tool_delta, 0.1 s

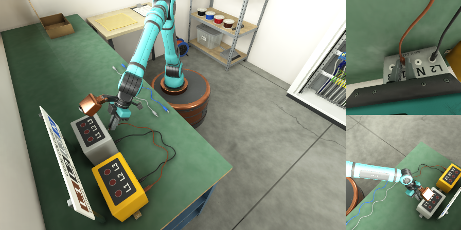R -284 640 471, -48 80 -35, 60 0 -80, 11. Camera 695, -1 77 64, 100 1 0

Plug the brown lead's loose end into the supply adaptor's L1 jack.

R494500505500500500489
